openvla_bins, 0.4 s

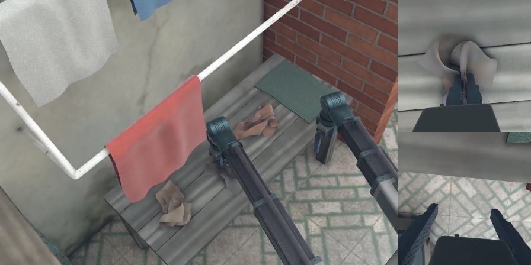R 473 36 1641, 11 57 81, 71 -61 34, 80. L 89 123 1631, 11 58 81, 72 -60 34, 5. Camera 1903, -11 -58 -81

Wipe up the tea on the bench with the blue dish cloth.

128 128 128 128 128 128 255 128 128 128 129 128 128 195
